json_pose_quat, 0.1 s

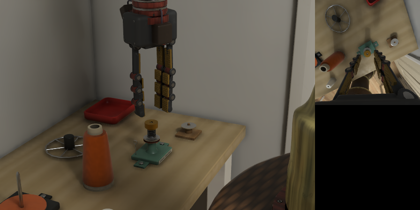R 530 -267 116, 0 0 -100, -26 -97 0, 42. Base. Camera -81 457 496, 59 -71 -38, -77 -63 -1
{"arm": {"position": [0.530, -0.267, 0.116], "rotation": [0.000, 0.992, -0.130, 0.001], "gripper": 0.042}, "base": [0.000, 0.000, 0.000]}

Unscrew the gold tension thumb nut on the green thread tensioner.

{"arm": {"position": [0.532, -0.265, 0.092], "rotation": [0.000, 0.991, -0.134, 0.000]}}
